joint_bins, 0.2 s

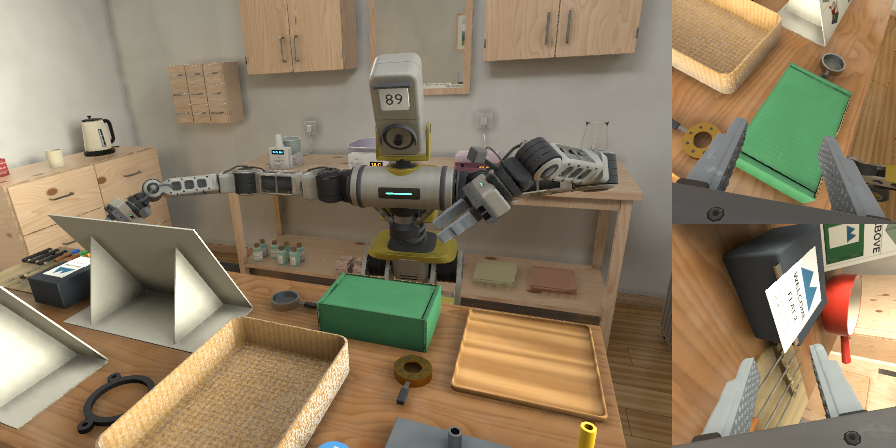R joints 85 95 -80 51 -67 39 -131, 394 -814 108, 77 -38 -52, 54 -6 84, 43. L joints 122 55 -102 89 -37 66 -45, 485 156 240, 18 -77 -62, -97 -23 0, 60. Torso joints 220. Base. Camera 1303 232 559, -88 -31 -35, -31 95 -6

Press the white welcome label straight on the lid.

124 115 122 115 144 117 119 99 128 128 128 128 128 128 128 139 128 128 128 128
